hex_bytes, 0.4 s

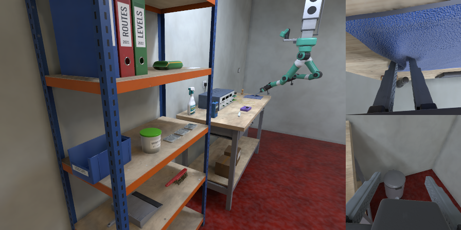R 1515 384 2767, -47 48 74, 84 0 54, 80. L 1152 540 2669, -62 66 43, -57 1 -82, 21. Base. Camera 1457, 0 30 96, 100 0 0

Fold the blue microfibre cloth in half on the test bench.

8008008008008008000008027FE7FF7F0803800EFC800800800
